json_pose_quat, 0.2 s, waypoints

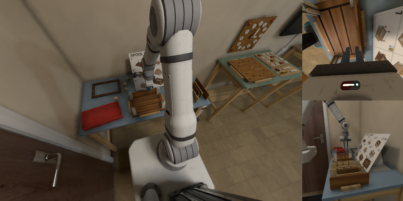R 499 15 120, 0 0 -100, 99 -10 0, 17. Base. Camera -7 132 738, 54 -15 -83, -26 -97 0
{"arm": {"position": [0.499, 0.015, 0.120], "rotation": [0.001, 0.743, 0.670, 0.001], "gripper": 0.017}, "base": [0.000, 0.000, 0.000]}

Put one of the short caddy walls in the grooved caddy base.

{"arm": {"position": [0.468, -0.006, 0.122], "rotation": [0.003, 0.793, 0.609, -0.001]}}
